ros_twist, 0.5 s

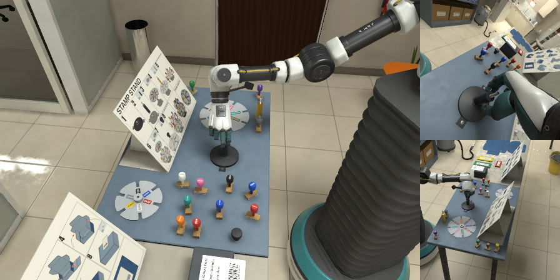R 578 -258 90, 0 0 -100, 27 96 0, 29, tips 15 25 124, 24 69 125, 6 69 126, -10 40 66, -21 40 59. Base. Camera 855 491 888, -20 -68 -71, -95 30 -1

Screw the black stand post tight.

twist: {linear: {x: -0.001, y: -0.001, z: 0.000}, angular: {x: 0.00, y: 0.00, z: 0.02}}
gripper: {position: 0.028}
thumb: {thumb_x: 0.000, thumb_y: 0.000, thumb_z: 0.000}
index: {index_x: 0.000, index_y: 0.000, index_z: 0.000}
middle: {middle_x: 0.000, middle_y: 0.000, middle_z: 0.000}
ring: {ring_x: 0.000, ring_y: 0.000, ring_z: 0.000}
little: {little_x: -0.001, little_y: -0.002, little_z: 0.002}
cmd_vel: {linear: {x: 0.000, y: 0.000}, angular: {z: 0.000}}
